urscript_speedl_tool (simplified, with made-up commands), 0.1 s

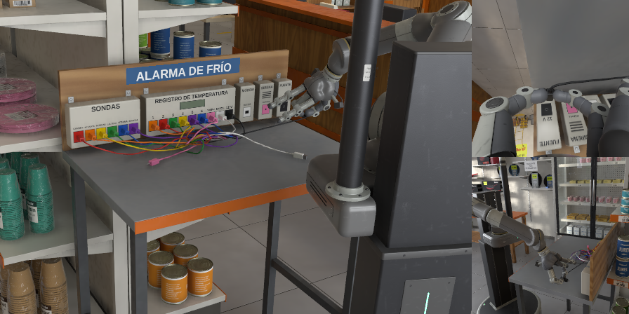R 249 631 2031, -39 85 35, -81 -14 -56, 8, tips 0 -17 157, 30 124 157, 0 15 159, -30 127 155. Camera 687, 2 36 93, 100 -4 0

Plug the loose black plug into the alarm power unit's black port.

speedl(in_tool([-0.085, -0.009, 0.063, -0.04, -0.08, 0.01]), a=5)
rq_move(255)
set_thumb([0.000, 0.000, 0.000])
set_index([0.000, 0.000, 0.000])
set_middle([0.000, 0.000, 0.000])
set_ring([0.000, 0.000, 0.000])
